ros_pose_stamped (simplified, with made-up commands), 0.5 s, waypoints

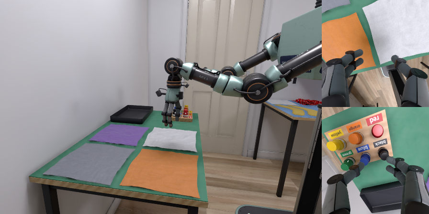R 644 -355 126, 1 0 -100, 23 97 0, 50, tips 0 -34 145, 12 33 146, -12 33 146. L 617 118 139, -1 0 -100, -36 -93 0, 65, tips 0 46 146, 12 -36 147, -12 -36 147. Base. Camera 542 849 386, 17 -96 -24, -98 -18 2
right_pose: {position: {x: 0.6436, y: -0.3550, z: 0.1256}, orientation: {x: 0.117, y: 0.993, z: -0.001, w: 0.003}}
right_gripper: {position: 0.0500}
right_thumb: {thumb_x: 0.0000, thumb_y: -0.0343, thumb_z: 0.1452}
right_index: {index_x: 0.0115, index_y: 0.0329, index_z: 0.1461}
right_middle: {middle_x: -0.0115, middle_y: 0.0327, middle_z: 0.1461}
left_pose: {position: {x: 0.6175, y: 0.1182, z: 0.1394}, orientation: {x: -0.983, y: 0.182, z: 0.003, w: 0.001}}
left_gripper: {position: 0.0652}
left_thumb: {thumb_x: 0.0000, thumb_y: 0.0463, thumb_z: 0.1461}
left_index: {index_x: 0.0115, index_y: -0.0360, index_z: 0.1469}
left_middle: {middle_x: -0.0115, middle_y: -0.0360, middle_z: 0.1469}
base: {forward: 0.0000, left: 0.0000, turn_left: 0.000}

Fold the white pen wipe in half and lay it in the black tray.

right_pose: {position: {x: 0.6402, y: -0.2891, z: 0.1255}, orientation: {x: 0.284, y: 0.959, z: 0.000, w: 0.000}}
right_thumb: {thumb_x: 0.0000, thumb_y: -0.0346, thumb_z: 0.1452}
right_index: {index_x: 0.0115, index_y: 0.0332, index_z: 0.1461}
right_middle: {middle_x: -0.0115, middle_y: 0.0330, middle_z: 0.1461}
left_pose: {position: {x: 0.6221, y: 0.1113, z: 0.1147}, orientation: {x: -0.943, y: 0.334, z: 0.002, w: 0.001}}
left_gripper: {position: 0.0419}
left_thumb: {thumb_x: 0.0000, thumb_y: 0.0334, thumb_z: 0.1450}
left_index: {index_x: 0.0115, index_y: -0.0278, index_z: 0.1454}
left_middle: {middle_x: -0.0115, middle_y: -0.0278, middle_z: 0.1454}
base: {forward: 0.0007, left: -0.0001, turn_left: 0.000}
